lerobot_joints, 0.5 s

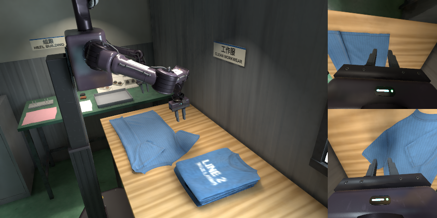R joints 66 40 -86 93 -76 -23 49, 477 -165 194, 9 0 -100, -100 -1 -9, 30. L joints 47 70 -67 100 -70 -18 24, 430 366 195, 8 0 -100, 100 2 8, 31. Torso joints 929. Base. Camera -27 -1240 842, 31 84 -44, 92 -38 -6
{"right_j1.pos": 65.8, "right_j2.pos": 39.8, "right_j3.pos": -85.7, "right_j4.pos": 93.3, "right_j5.pos": -75.7, "right_j6.pos": -23.0, "right_j7.pos": 48.9, "right_grip.pos": 28, "left_j1.pos": 47.3, "left_j2.pos": 70.4, "left_j3.pos": -66.9, "left_j4.pos": 99.8, "left_j5.pos": -69.8, "left_j6.pos": -18.0, "left_j7.pos": 24.0, "left_grip.pos": 28, "t1.pos": 929.0, "forward.pos": 0.0, "left.pos": 0.0, "turn_left.pos": 0.0}

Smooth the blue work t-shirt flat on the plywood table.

{"right_j1.pos": 65.5, "right_j2.pos": 39.8, "right_j3.pos": -85.4, "right_j4.pos": 93.4, "right_j5.pos": -75.8, "right_j6.pos": -23.2, "right_j7.pos": 48.9, "right_grip.pos": 28, "left_j1.pos": 47.1, "left_j2.pos": 70.4, "left_j3.pos": -66.8, "left_j4.pos": 99.8, "left_j5.pos": -69.7, "left_j6.pos": -18.0, "left_j7.pos": 23.9, "left_grip.pos": 28, "t1.pos": 876.2, "forward.pos": -0.2, "left.pos": 0.0, "turn_left.pos": 0.0}
